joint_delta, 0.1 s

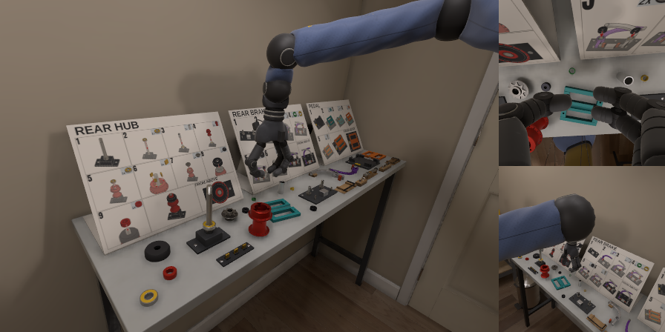R joints 122 56 -134 95 -71 16 -114, 764 -541 97, 1 2 -100, -53 -85 -2, 27, tips 0 -25 159, 15 24 160, -15 25 160. Torso joints 674. Base. Camera 548 161 421, 34 -86 -38, -92 -39 7

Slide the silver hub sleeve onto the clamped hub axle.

R512540482501490485455501t500500500i500500500m500500500 B500500500
